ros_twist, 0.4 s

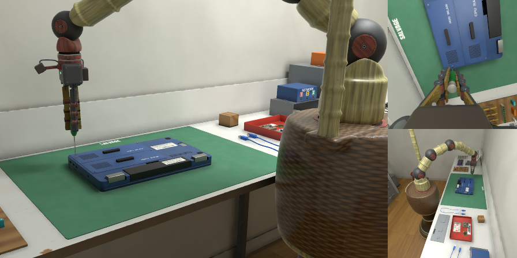R 604 512 136, 0 0 -100, -97 24 0, 13. Base. Camera -498 965 448, 74 -61 -27, -63 -78 2

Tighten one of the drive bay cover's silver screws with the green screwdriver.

twist: {linear: {x: 0.002, y: 0.002, z: 0.000}, angular: {x: 0.00, y: 0.02, z: 2.16}}
gripper: {position: 0.001}
cmd_vel: {linear: {x: 0.000, y: 0.000}, angular: {z: 0.000}}
